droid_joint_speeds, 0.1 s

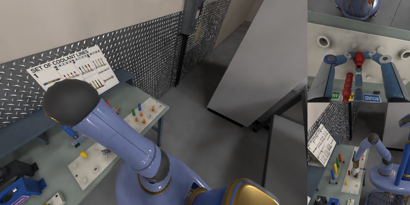R joints -29 25 -19 136 22 22 -79, 368 64 18, -1 0 -100, 34 94 0, 24, tips 0 -19 146, 17 10 145, -18 10 145. Torso joints 531. Base. Camera -9 90 729, 43 -52 -74, -77 -64 0

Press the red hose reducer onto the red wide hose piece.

[-0.01, 0.00, -0.01, -0.02, -0.01, 0.02, 0.01, 0.94, 0.000, 0.000, 0.000, 0.000, 0.000, 0.000, 0.000, 0.000, 0.000, 0.000, 0.000, 0.000, 0.00]
